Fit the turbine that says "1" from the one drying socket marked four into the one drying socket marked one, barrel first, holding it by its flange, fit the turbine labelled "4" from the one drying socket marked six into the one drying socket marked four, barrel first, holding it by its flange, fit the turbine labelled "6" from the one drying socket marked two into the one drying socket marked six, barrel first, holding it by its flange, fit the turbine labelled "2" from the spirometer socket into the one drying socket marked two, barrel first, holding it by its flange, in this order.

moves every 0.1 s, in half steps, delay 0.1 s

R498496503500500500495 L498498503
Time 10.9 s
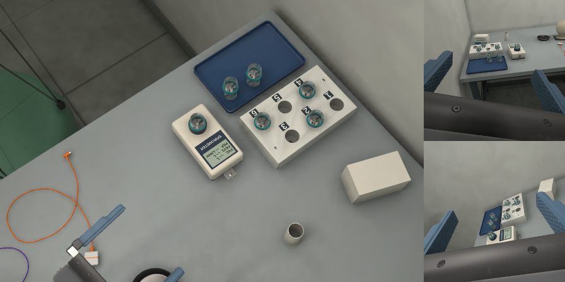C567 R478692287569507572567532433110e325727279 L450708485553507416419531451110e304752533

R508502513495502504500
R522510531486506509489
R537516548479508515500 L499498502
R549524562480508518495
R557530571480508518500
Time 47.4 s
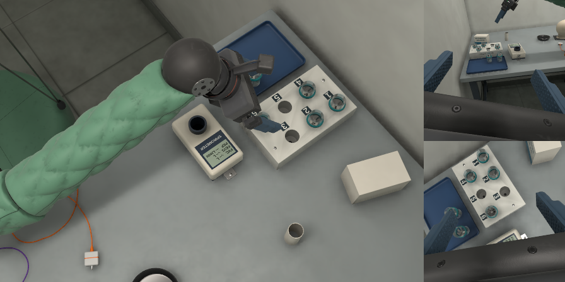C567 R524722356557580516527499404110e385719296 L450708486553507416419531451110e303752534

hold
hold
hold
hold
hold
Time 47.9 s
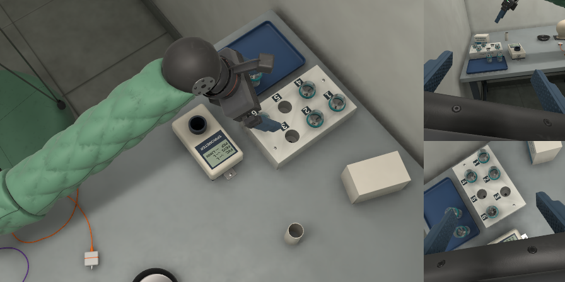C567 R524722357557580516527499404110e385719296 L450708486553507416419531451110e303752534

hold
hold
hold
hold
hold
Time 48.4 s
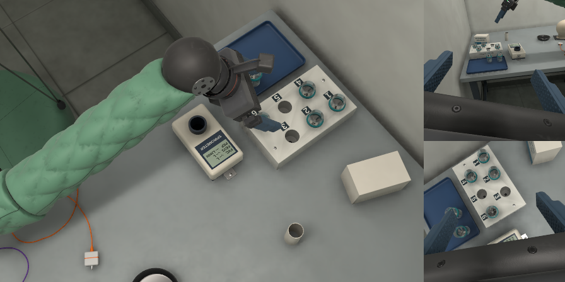C567 R524722357557580516527499404110e385719296 L450708486553507416419531451110e303752534

done
